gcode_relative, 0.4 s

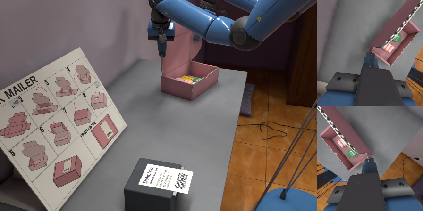R 656 -126 182, 16 33 -93, 90 -44 0, 2. L 651 131 182, 17 -33 -93, -87 -49 1, 2. Base. Camera -31 1074 575, 52 -71 -47, -80 -60 1

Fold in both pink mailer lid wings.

T1 G91 G1 X-6.0 Y5.0 Z0.1 A-0.1 B-0.1 C-16.3 S0.0
T2 G91 G1 X-6.7 Y-5.2 Z0.1 A0.5 B0.1 C16.0 S0.9
